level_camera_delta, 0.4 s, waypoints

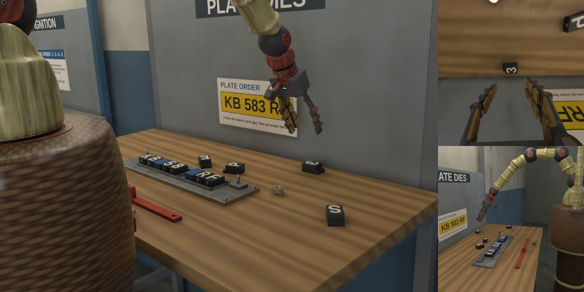R 228 293 1210, 33 89 32, -70 1 71, 70. Base. Camera 440, -2 27 96, 100 6 0

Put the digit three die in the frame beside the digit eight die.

R525565528475500526500 B500500500
